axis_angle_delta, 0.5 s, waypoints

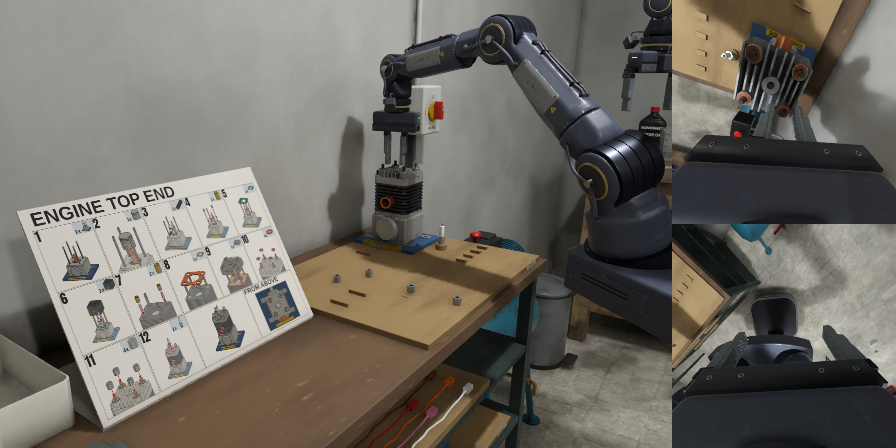R 341 -125 1209, 0 0 -100, 0 -100 0, 110. L 589 401 1067, 0 0 -100, 62 78 0, 26. Base. Camera -724 959 1298, 92 -28 -27, -29 -96 0

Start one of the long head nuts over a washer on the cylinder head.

right position: 0.0 0.0 0.0
left position: -7.4 4.7 2.4; rotation: 0.02 0.02 1.00 7.6
base: 0.0 0.0 -0.1
